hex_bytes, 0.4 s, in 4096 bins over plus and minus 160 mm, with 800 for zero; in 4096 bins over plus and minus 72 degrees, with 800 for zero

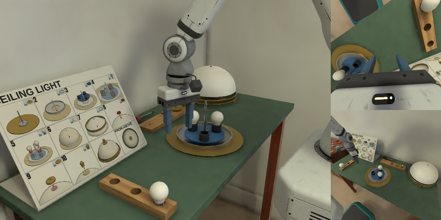R 34 359 784, 0 100 1, -86 0 -52, 59. Base. Camera 497, 0 37 93, 100 1 0

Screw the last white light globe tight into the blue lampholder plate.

B6ABDC8788047FF4977E8800800800
